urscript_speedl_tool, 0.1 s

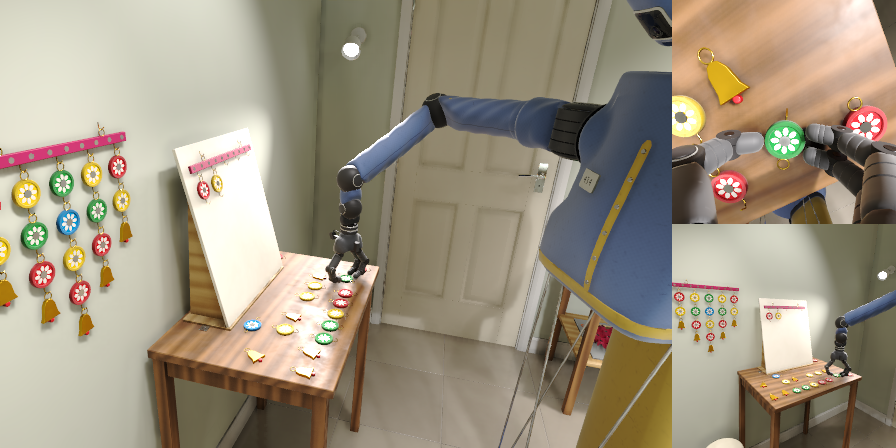R 74 716 1379, 0 100 -1, 75 0 66, 47, tips 0 -35 159, 15 34 161, -15 34 160. Base. Camera 720, 2 35 94, 100 -6 0

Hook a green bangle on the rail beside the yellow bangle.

speedl(in_tool([0.000, 0.000, 0.000, 0.00, 0.00, 0.00]), a=5)
rq_move(192)
set_thumb([0.000, 0.028, -0.021])
set_index([0.000, -0.024, -0.015])
set_middle([0.000, -0.022, -0.014])
set_base([0.000, 0.000, 0.00])
